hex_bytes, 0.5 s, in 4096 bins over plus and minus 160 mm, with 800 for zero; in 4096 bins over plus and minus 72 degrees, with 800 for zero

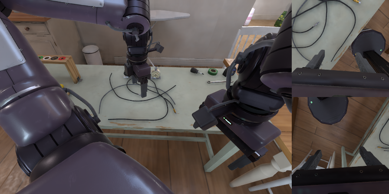R 162 297 136, 0 100 0, -45 0 89, 101. L -28 354 392, 0 100 -1, 44 -1 -90, 82. Camera 547, 0 72 69, 100 0 0

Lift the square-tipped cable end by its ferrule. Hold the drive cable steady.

79EA879B77EC895A3BBA285E5CB8A680B805D7BCC3
